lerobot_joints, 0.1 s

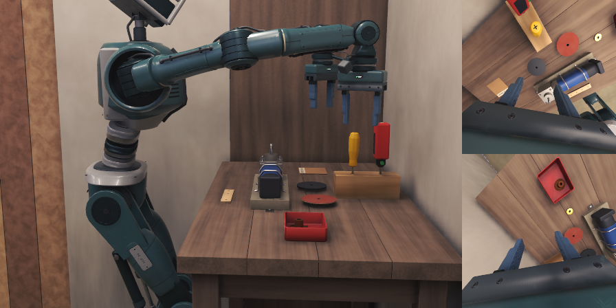R joints 107 32 -109 37 -73 96 -56, 613 -372 273, 0 1 -100, -87 50 0, 62. L joints 106 -6 -102 35 110 -95 -12, 583 -4 278, 0 0 -100, -79 -61 0, 62. Torso joints 434. Base. Camera 261 -1748 448, 2 98 -18, 100 -2 0
{"right_j1.pos": 107.2, "right_j2.pos": 31.7, "right_j3.pos": -108.7, "right_j4.pos": 37.3, "right_j5.pos": -73.3, "right_j6.pos": 95.7, "right_j7.pos": -55.9, "right_grip.pos": 57, "left_j1.pos": 106.1, "left_j2.pos": -6.2, "left_j3.pos": -101.8, "left_j4.pos": 35.3, "left_j5.pos": 110.3, "left_j6.pos": -95.3, "left_j7.pos": -11.9, "left_grip.pos": 56, "t1.pos": 434.3, "forward.pos": 0.0, "left.pos": 0.0, "turn_left.pos": 0.0}

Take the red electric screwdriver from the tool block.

{"right_j1.pos": 107.3, "right_j2.pos": 31.7, "right_j3.pos": -108.7, "right_j4.pos": 37.3, "right_j5.pos": -73.3, "right_j6.pos": 95.7, "right_j7.pos": -55.9, "right_grip.pos": 57, "left_j1.pos": 106.1, "left_j2.pos": -6.1, "left_j3.pos": -101.8, "left_j4.pos": 35.3, "left_j5.pos": 110.2, "left_j6.pos": -95.3, "left_j7.pos": -11.9, "left_grip.pos": 56, "t1.pos": 434.2, "forward.pos": 0.1, "left.pos": 0.0, "turn_left.pos": 0.2}
